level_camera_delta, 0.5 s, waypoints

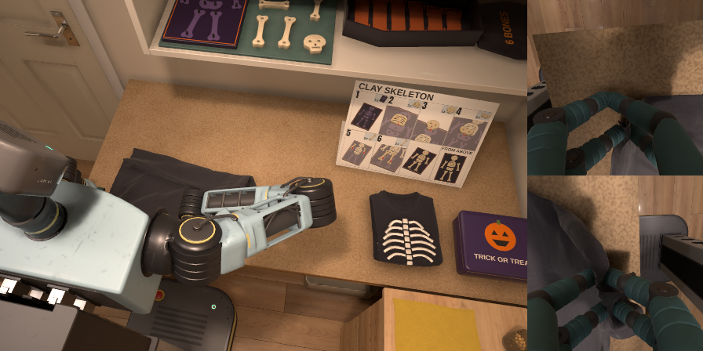R -175 1092 378, -1 100 -2, -23 -2 -97, 0, tips 19 -20 129, 19 -4 127, -19 4 127, -19 -11 128. L -529 1109 485, -1 100 -2, 23 2 97, 0, tips 18 -2 129, 19 -11 130, -19 3 128, -19 19 129. Base. Camera 1164, 0 88 47, 100 0 0

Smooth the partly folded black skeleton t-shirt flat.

R512484548489500502500t500527487i500468471m500470476r500532477 L503488539489500502501t500475481i500540469m500532470r500462476
